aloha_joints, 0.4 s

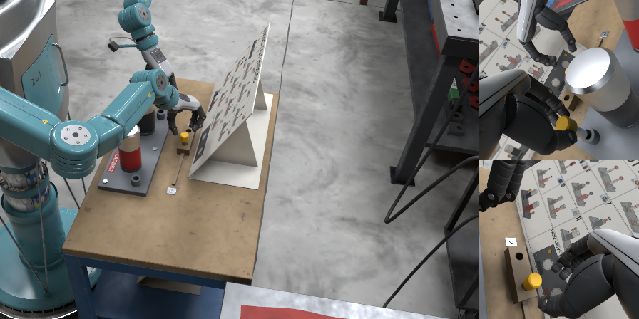R joints 85 22 -90 99 55 -60 44, 499 18 100, 0 -1 -100, 75 66 -1, 37, tips 15 21 125, 21 73 126, 4 72 126. L joints 109 51 -120 136 43 -53 72, 404 140 105, 0 0 -100, -87 50 0, 17, tips 15 -29 124, 21 -61 126, 4 -60 125. Torso joints 328. Base. Camera 729 -1095 1123, -4 71 -71, 99 14 8
[1.898, 0.896, -2.095, 2.368, 0.756, -0.929, 1.264, 0.18, 0.015, -0.029, 0.124, 0.021, -0.061, 0.126, 0.004, -0.060, 0.125, 1.483, 0.383, -1.564, 1.735, 0.954, -1.039, 0.760, 0.39, 0.015, 0.021, 0.125, 0.021, 0.073, 0.126, 0.004, 0.072, 0.126, 0.328, 0.000, 0.000, 0.000]

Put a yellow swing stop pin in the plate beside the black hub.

[1.899, 0.896, -2.095, 2.368, 0.758, -0.928, 1.263, 0.02, 0.016, -0.039, 0.122, 0.020, -0.053, 0.123, 0.004, -0.057, 0.124, 1.468, 0.348, -1.565, 1.700, 0.940, -1.023, 0.752, 0.39, 0.015, 0.020, 0.125, 0.021, 0.073, 0.126, 0.004, 0.072, 0.125, 0.328, 0.000, 0.000, 0.000]
